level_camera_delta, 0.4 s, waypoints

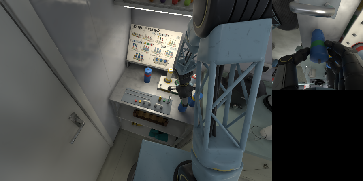R 348 742 453, 34 93 -10, 27 1 96, 51, tips 0 -34 175, 30 29 177, 0 40 179, -30 27 177. Base. Camera 1674, 0 81 59, 100 0 0

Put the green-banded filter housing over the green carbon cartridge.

R502433516500490503485t500515496i500495499m500479495r500498499 B500500500
